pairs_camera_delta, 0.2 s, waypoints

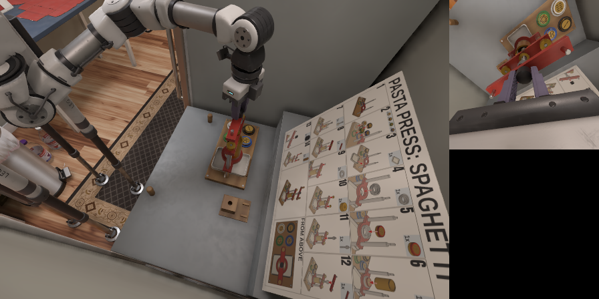R 41 -108 586, -6 54 84, 61 -65 46, 27. Camera 753, 6 -54 -84

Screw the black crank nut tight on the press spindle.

position x=+1 y=+1 z=+0 rotation rx=-2.5 ry=+23.7 rz=+36.7 grip=-11
